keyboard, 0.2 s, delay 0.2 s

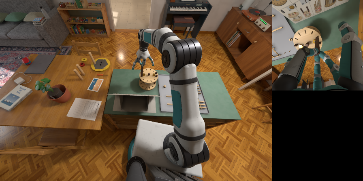R 54 619 634, 0 100 0, -24 0 97, 3, tips 0 -9 146, 89 -29 145, 6 8 147, -6 7 146, -89 -29 146. Base. Camera 935, 0 86 51, 100 0 0

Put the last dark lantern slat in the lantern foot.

> f5 x3
